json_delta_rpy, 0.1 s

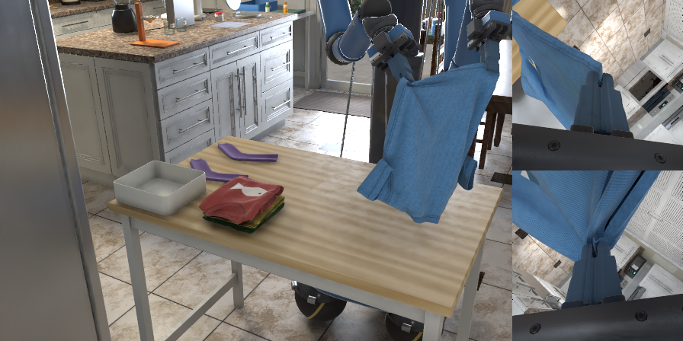R 689 210 1204, 66 53 -54, -4 74 67, 3. L 523 360 1206, 70 22 -68, 50 54 68, 3. Base. Camera 1814 457 1505, -80 -44 -41, -47 88 -3

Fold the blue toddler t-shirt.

{"right": {"position": {"x": 2.5, "y": 7.2, "z": -2.0}, "rotation": {"roll": -2.1, "pitch": -2.1, "yaw": 2.1}, "grip": 0.00}, "left": {"position": {"x": -0.3, "y": 3.7, "z": -1.3}, "rotation": {"roll": -0.5, "pitch": 0.1, "yaw": 0.8}, "grip": 0.00}}
